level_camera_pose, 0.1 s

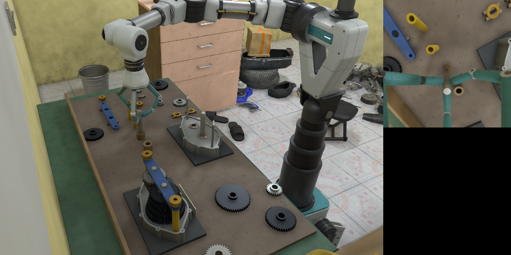R -169 632 928, 0 100 0, 84 0 -54, 15, tips 0 -14 167, 12 7 167, -12 7 167. Base. Camera 1563, 1 57 82, 100 -1 0
R458658482500600500584500446015t500500500i500500500m500500500 B500500500

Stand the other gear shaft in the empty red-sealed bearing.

R458658482500600500584500446000t500505497i494496496m506497496
